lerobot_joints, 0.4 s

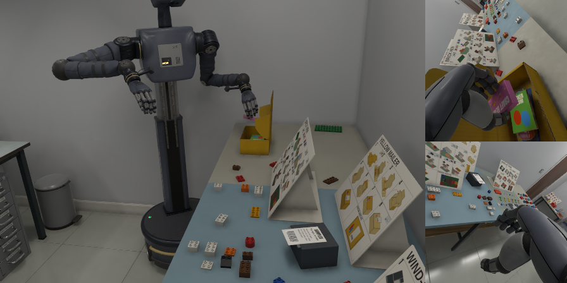R joints 66 66 -74 130 37 -59 59, 509 -200 343, 23 7 -97, 94 25 24, 67, tips 15 6 125, 21 88 125, 4 88 125, -13 89 121, -28 90 109. L joints -45 8 39 135 59 -57 -55, 274 372 176, 26 14 -96, -89 41 -18, 43, tips 15 -16 124, 21 -76 125, 4 -72 126, -13 -67 121, -28 -69 109. Torso joints 860. Base. Camera 1933 -399 726, -89 29 -36, 33 94 -5
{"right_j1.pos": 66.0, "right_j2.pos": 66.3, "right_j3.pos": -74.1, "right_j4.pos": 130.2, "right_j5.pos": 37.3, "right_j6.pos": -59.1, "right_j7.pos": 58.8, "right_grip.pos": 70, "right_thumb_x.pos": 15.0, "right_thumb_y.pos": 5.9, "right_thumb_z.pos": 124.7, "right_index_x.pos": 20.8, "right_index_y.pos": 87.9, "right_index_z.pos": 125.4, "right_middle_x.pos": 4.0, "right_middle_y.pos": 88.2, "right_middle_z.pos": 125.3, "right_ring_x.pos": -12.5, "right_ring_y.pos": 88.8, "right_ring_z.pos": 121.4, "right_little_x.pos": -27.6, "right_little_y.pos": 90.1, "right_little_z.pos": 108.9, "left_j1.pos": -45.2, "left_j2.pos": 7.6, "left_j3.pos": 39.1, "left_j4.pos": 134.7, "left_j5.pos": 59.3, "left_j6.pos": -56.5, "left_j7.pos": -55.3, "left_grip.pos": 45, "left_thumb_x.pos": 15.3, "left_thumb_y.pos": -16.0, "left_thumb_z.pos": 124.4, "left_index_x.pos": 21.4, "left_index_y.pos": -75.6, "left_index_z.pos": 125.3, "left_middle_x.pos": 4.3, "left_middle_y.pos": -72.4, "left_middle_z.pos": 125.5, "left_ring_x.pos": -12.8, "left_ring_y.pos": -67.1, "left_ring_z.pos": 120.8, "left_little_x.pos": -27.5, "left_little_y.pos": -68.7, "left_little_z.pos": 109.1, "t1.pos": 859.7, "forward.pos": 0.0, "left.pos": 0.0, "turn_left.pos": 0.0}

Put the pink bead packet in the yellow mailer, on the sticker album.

{"right_j1.pos": 66.0, "right_j2.pos": 66.5, "right_j3.pos": -74.0, "right_j4.pos": 130.3, "right_j5.pos": 37.4, "right_j6.pos": -58.9, "right_j7.pos": 58.8, "right_grip.pos": 71, "right_thumb_x.pos": 15.2, "right_thumb_y.pos": 5.0, "right_thumb_z.pos": 124.7, "right_index_x.pos": 20.8, "right_index_y.pos": 88.5, "right_index_z.pos": 125.4, "right_middle_x.pos": 4.0, "right_middle_y.pos": 88.3, "right_middle_z.pos": 125.3, "right_ring_x.pos": -12.6, "right_ring_y.pos": 89.3, "right_ring_z.pos": 121.4, "right_little_x.pos": -27.6, "right_little_y.pos": 90.4, "right_little_z.pos": 109.1, "left_j1.pos": -40.5, "left_j2.pos": 11.9, "left_j3.pos": 29.6, "left_j4.pos": 131.7, "left_j5.pos": 42.2, "left_j6.pos": -53.2, "left_j7.pos": -45.7, "left_grip.pos": 29, "left_thumb_x.pos": 16.4, "left_thumb_y.pos": -31.1, "left_thumb_z.pos": 122.3, "left_index_x.pos": 20.3, "left_index_y.pos": -65.7, "left_index_z.pos": 123.5, "left_middle_x.pos": 3.9, "left_middle_y.pos": -68.1, "left_middle_z.pos": 124.2, "left_ring_x.pos": -12.8, "left_ring_y.pos": -67.0, "left_ring_z.pos": 120.8, "left_little_x.pos": -27.6, "left_little_y.pos": -68.5, "left_little_z.pos": 109.1, "t1.pos": 859.4, "forward.pos": 0.1, "left.pos": 0.0, "turn_left.pos": 0.0}
